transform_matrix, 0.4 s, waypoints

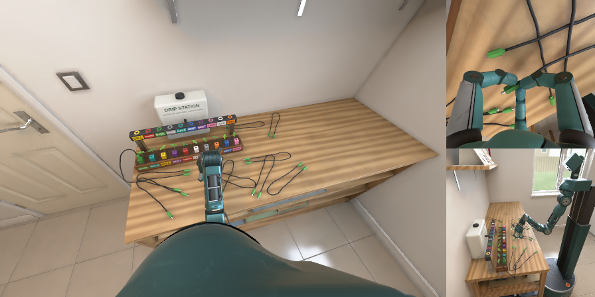R 488 -40 37, 0 0 -100, -99 -16 0, 8, tips 0 -15 136, 7 4 130, -11 7 136. Base. Camera 105 -18 708, 62 -15 -77, -24 -97 0
matrix: 0.162 -0.987 0.002 0.488 -0.987 -0.162 0.001 -0.040 -0.001 -0.002 -1.000 0.037; gripper: 0.008; thumb: 0.000 -0.015 0.136; index: 0.007 0.004 0.130; middle: -0.011 0.007 0.136
base: 0.000 0.000 0.000

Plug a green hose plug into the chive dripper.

matrix: 0.212 -0.976 0.045 0.493 -0.976 -0.214 -0.044 -0.049 0.052 -0.034 -0.998 0.049; gripper: 0.000; thumb: 0.000 -0.010 0.133; index: 0.011 0.006 0.133; middle: -0.004 0.003 0.131
base: 0.000 0.000 -0.001
